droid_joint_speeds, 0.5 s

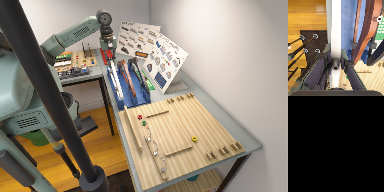R joints -105 111 65 97 63 111 90, 503 344 240, -1 -1 -100, 100 -4 0, 15. Torso joints 602. Base. Camera 376 -520 681, 27 73 -63, 93 -37 -3

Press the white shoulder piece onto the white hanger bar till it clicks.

[0.02, -0.08, 0.23, -0.23, 0.20, -0.10, 0.33, 1.00, 0.000, 0.000, 0.000, 0.000]
